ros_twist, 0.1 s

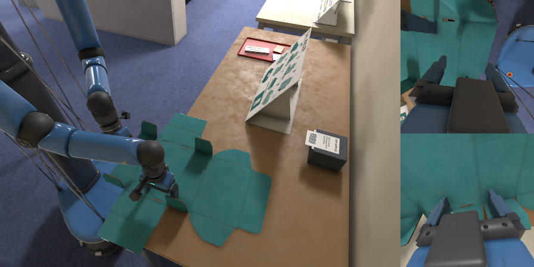R 542 -104 815, 0 0 -100, 100 1 0, 94. L 369 -41 838, 36 -20 -91, -93 -1 -37, 94. Base. Camera 811 -390 1547, -26 60 -75, 92 40 0

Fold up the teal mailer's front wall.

right_twist: {linear: {x: 0.000, y: 0.000, z: 0.000}, angular: {x: 0.00, y: 0.00, z: 0.00}}
right_gripper: {position: 0.094}
left_twist: {linear: {x: 0.055, y: 0.001, z: 0.082}, angular: {x: -0.02, y: 0.11, z: 0.00}}
left_gripper: {position: 0.094}
cmd_vel: {linear: {x: 0.000, y: 0.000}, angular: {z: 0.00}}
